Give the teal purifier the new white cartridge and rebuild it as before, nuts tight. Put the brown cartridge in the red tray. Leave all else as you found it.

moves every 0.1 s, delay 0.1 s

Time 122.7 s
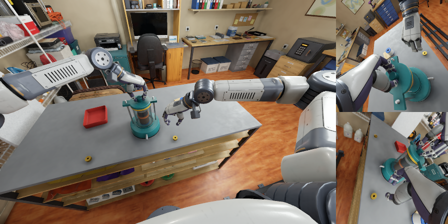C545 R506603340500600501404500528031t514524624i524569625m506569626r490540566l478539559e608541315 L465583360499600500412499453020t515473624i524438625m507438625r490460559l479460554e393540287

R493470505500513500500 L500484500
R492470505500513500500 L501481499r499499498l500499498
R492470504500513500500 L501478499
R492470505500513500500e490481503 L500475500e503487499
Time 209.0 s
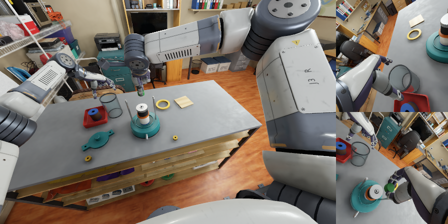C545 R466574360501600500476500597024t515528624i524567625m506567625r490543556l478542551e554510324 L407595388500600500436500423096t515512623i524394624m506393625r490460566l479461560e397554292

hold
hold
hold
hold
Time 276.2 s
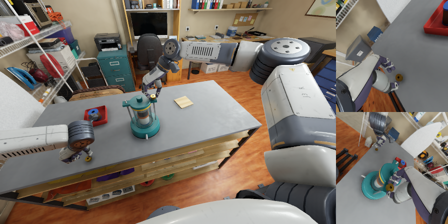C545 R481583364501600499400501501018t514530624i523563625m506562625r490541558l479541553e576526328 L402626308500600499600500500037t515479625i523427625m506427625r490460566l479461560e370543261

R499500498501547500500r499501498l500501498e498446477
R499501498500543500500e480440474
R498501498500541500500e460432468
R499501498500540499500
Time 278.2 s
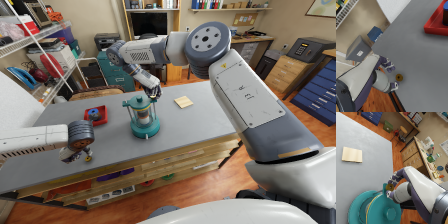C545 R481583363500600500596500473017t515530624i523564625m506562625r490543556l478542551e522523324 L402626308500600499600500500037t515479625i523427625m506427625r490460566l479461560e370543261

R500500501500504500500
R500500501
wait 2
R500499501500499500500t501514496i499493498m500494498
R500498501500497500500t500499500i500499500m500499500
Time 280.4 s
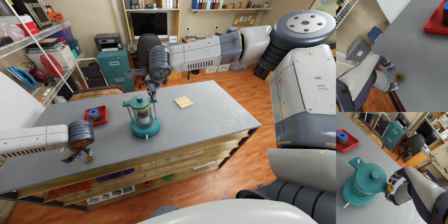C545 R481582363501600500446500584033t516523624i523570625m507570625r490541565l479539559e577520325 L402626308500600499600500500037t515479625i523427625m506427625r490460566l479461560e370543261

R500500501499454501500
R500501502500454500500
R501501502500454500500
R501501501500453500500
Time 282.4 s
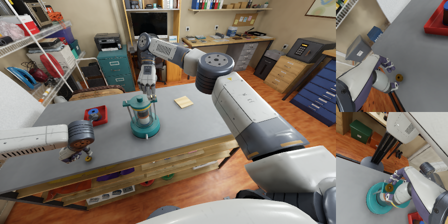C545 R482582364500600500495500400033t516523624i523570625m507570625r490541566l479539559e534539332 L402626308500600499600500500037t515479625i523427625m506427625r490460566l479461560e370543261

Ri500498500m500498500
Rt499504500i500495500m500494500
R500501500i500495500
R500502500500501500500i500495500m500494500
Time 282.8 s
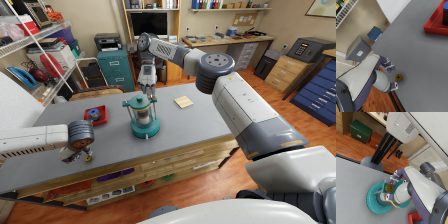C545 R482582364500600500495500400028t515525624i523567626m507567626r490541566l479539559e535539332 L402626308500600499600500500037t515479625i523427625m506427625r490460566l479461560e370543261

R500502501500502500500t500504500i500494500m500494500
Ri500499500m500499500
R500501501500503500500t500504500
R500501501500504500500t501505499i499495499m499495498
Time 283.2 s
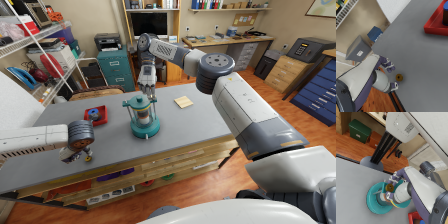C545 R481583364500600500494500400022t515528624i524565626m507564626r490541566l479539559e535539333 L402626308500600500600500500037t515479625i523427625m506427625r490460566l479461560e370543261

R500501501499506500500t502515496i499489497m499489496r500500498l500500498
R501501501500520500500t503524491i498483494m499484493r500500497l501500497e523498504
R501501501500540500500t503526490
R501501501501555500500t503526490i497483494m500486494r500500497l501501497e568494504
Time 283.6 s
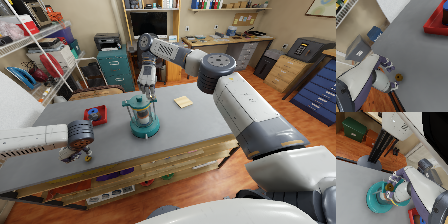C545 R482583364501600500476500403017t515530624i525563625m506561625r490541563l479539557e544539334 L402626308501600500600499500037t515479625i523427625m506427625r490460566l479461560e370543261

R501500500500561501500r500500497
R501500500500563501500l500500498e570486493
R501500500500563501500t504526490r500500497l500500498
R501501500500561501500e552474484
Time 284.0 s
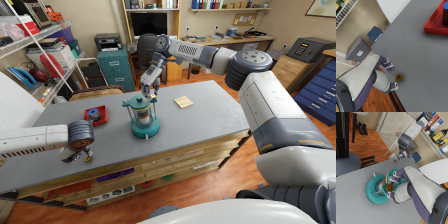C545 R481583364501600500414501448017t514530624i525562625m507561625r490541561l479540555e569534332 L402626308500600499600500500037t515479625i523427625m506427625r490460566l479461560e370543261

R501501499500556501500r500501497l500501498
R501501499500553501500e522459481
R500501499500548500500
R500501498500545500500t506526490r500501498l500501499e490442477
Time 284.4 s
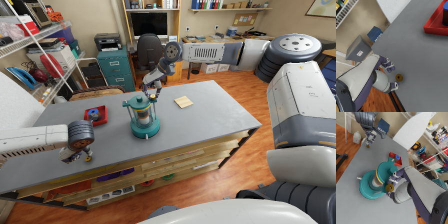C545 R481583364500600500402500518017t513530624i525562625m507561625r490541558l479541552e578521325 L402626308500600499600500500037t515479625i523427625m506427625r490460566l479461560e370543261

R499501498500543500500e473434472
R500501498500542500500
R500501498500542499500
R500501498500543499500t507527490r499501499l500500499e445453469
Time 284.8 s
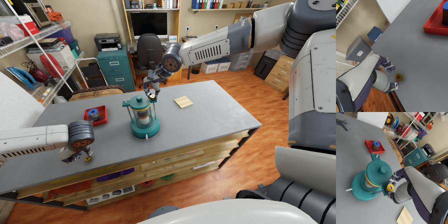C545 R481583364499600499427500568017t513530624i525562625m507562625r490542556l478541552e565498315 L402626308500600499600500500037t515479625i523427625m506427625r490460566l479461560e370543261

R500501498500545499500e455473480
R499501498501547499500e468494496
R499501499501552499500e475511511
R499501499500556500500e475524521
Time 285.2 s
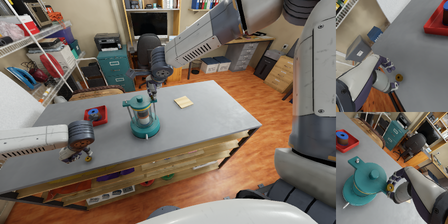C545 R482583364500600500477500597017t514530624i525562625m507562625r490543555l478541551e552493311 L402626308500600499600500500037t515479625i523427625m506427625r490460566l479461560e370543261

R498501499500561500500t507527489e472535527
R498501499500562499500e470545531
R498501500500563499500e465546527
R498501500500563499500
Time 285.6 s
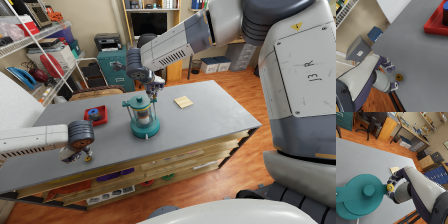C545 R482583364499600500552500585017t515530624i525562625m507561625r490543555l478541551e542507322 L402626308500600499600500500037t515479625i523427625m506427625r490460566l479461560e370543261

R498501500500563499500
R498501501500562499500
R498500501500562500500e466535506
R499501501499562500500e468530502
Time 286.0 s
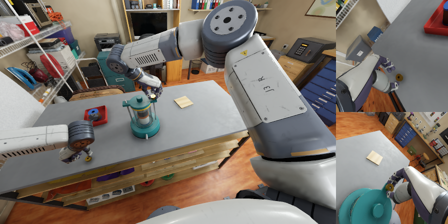C545 R482583364500600500598500520017t515530624i525562625m507561625r490543555l478541551e528519325 L402626308500600500600500500037t515479625i523427625m506427625r490460566l479461560e370543261

R499501502499546500500e474517497
R499500502500524500500
R499500501
hold
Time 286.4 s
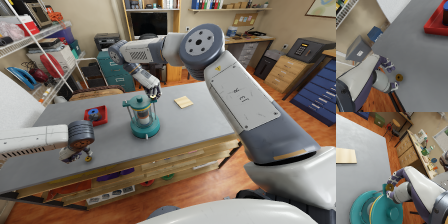C545 R482583363500600500595500469017t516530624i526562625m507561625r490543555l478541551e521523324 L402626308500600500600500500037t515479625i523427625m506427625r490460566l479461560e370543261

Rt506527490i495483494
Rt504518494i497489496m499491496
R499499502500499500500t501504499i499497499m500498499
R499498502500498500500t499499500i501501500m500502500
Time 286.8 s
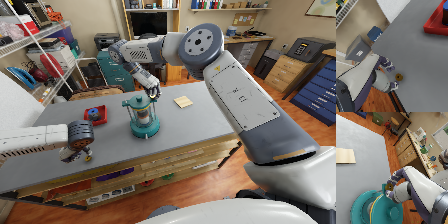C545 R481583363500600500595500469018t516530624i525563626m507561625r490543555l478541551e521523324 L402626308500600500600500500037t515479625i523427625m506427625r490460566l479461560e370543261

R499498501500495500500t499496500i501503500m501504500
R500499501500487500500t500494500i500507500m501508500r500500501l500500501e507498502
R500499501500468500500t500493500i499507499m500508499r500498504l501499504e518493504
R500499501500451500500t500497500i498505499m499507499r501497505l501497504
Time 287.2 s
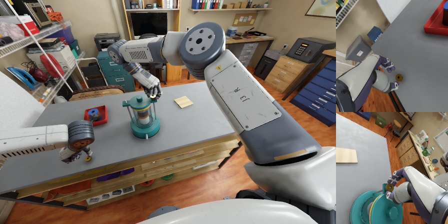C545 R481583363500600500598500481028t516525624i526568626m507568626r490543556l478541551e524521324 L402626308500600499600500500037t515479625i523427625m506427625r490460566l479461560e370543261

R500499499501440500500i499501500m499502500r500498506l500499504
R500499498501438500500l500500502
R500500499500438500500i500499500m500498500r500500502l501500502
R500500500500438500500r500500502l501500502
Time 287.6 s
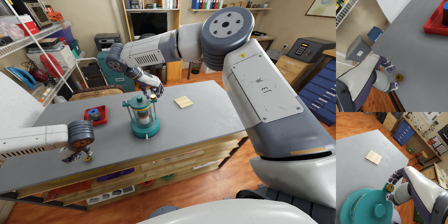C545 R481582364500600501584500555033t516523624i524571626m506571625r490540562l478540556e539514325 L402626308501600500600499500037t515479625i523427625m506427625r490460566l479461560e370543261

R501501500500438500500m500499500r500500502e554492502
R501500499500438500500r500500502l500500502
R501500499500437500500r500500502e560505500
R501500499500439500500r500500502l500500502
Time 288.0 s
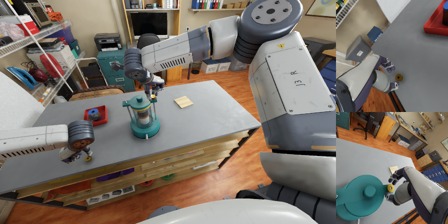C545 R481583363500600500517500599032t516523624i524570625m506570625r490540564l478539558e559513326 L402626308501600499600499500037t515479625i523427625m506427625r490460566l479461560e370543261

R501500500500440500500e554518499
R501500501499443500500l501500501
R501500501499447501500
R501501501499452501500e526526503
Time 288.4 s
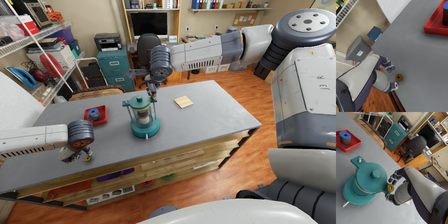C545 R481582363501600500443500582032t516523624i524570625m506570625r490540566l479539559e577520326 L402626308500600499600500500037t515479625i523427625m506427625r490460566l479461560e370543261

R501501502499455501500e515523504
R500501502500457501500
R500501501500457501500
R500501501500455500500e491530511
